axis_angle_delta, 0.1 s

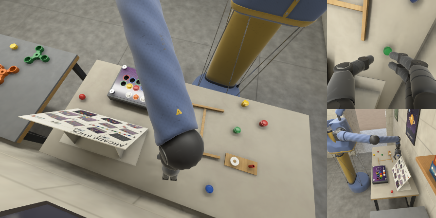R 921 -180 97, 0 0 -100, 95 30 0, 40, tips 0 -32 177, 15 30 178, -15 31 178. Base. Camera 971 -183 765, -36 -17 -92, -40 92 -1

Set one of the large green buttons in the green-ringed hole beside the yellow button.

position: 1.4 1.5 -1.7; rotation: 0.68 0.73 0.08 0.1; gripper: 4.0; thumb: 0.0 0.0 0.0; index: 0.0 0.0 0.0; middle: 0.0 0.0 0.0
base: 0.0 0.0 0.0
